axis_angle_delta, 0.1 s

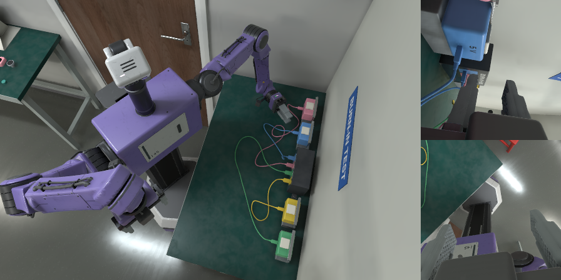R 377 -194 630, 0 0 -100, 0 -100 0, 94. L 282 544 114, 98 -21 0, 0 0 100, 32. Base. Camera 625 -149 1381, -35 25 -90, 65 76 -5

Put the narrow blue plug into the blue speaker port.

right position: 0.0 -0.1 0.0; rotation: 0.81 -0.58 -0.10 0.1
left position: -2.2 -2.2 4.3; rotation: 0.13 -0.57 -0.81 0.6
